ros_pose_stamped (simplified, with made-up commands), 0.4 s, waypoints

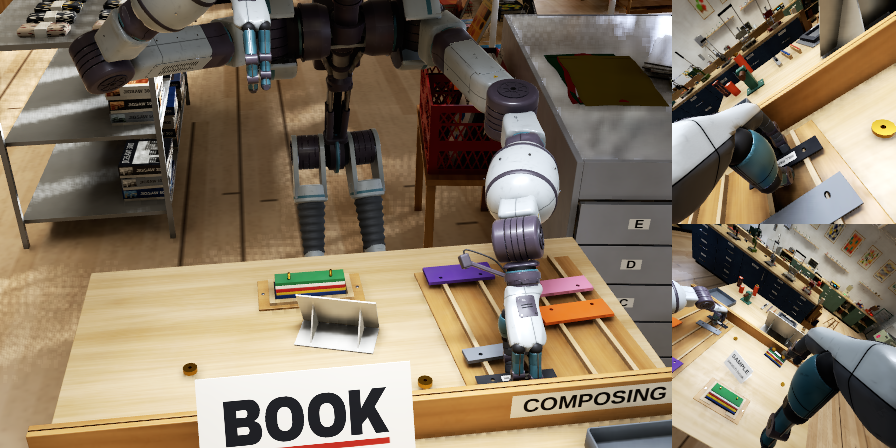R 621 -269 497, 0 0 -100, 100 0 0, 119, tips 21 -14 152, 30 130 154, 6 130 155. L 1055 140 28, 0 -1 -100, -100 3 0, 23, tips 21 -37 153, 30 -80 155, 5 -81 155. Base. Camera 2137 -360 1022, -85 14 -50, 17 99 -2
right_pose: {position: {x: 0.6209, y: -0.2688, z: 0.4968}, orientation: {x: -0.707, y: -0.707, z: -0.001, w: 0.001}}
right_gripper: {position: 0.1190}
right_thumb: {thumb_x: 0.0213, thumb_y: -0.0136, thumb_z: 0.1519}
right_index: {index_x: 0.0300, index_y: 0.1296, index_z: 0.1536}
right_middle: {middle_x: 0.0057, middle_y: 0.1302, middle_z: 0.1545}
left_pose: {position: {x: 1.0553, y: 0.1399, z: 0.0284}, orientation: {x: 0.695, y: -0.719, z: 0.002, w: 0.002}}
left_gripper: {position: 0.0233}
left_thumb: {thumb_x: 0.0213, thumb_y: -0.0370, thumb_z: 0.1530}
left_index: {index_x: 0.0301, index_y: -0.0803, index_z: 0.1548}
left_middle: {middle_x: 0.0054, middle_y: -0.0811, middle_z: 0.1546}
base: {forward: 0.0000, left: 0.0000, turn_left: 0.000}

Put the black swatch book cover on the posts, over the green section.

right_pose: {position: {x: 0.6208, y: -0.2689, z: 0.4972}, orientation: {x: -0.707, y: -0.707, z: 0.000, w: 0.000}}
left_pose: {position: {x: 1.0462, y: 0.1312, z: 0.0748}, orientation: {x: 0.695, y: -0.719, z: 0.003, w: -0.002}}
left_gripper: {position: 0.0086}
left_thumb: {thumb_x: 0.0223, thumb_y: -0.0503, thumb_z: 0.1495}
left_index: {index_x: 0.0300, index_y: -0.0712, index_z: 0.1522}
left_middle: {middle_x: 0.0060, middle_y: -0.0759, middle_z: 0.1528}
base: {forward: -0.0001, left: 0.0005, turn_left: -0.001}
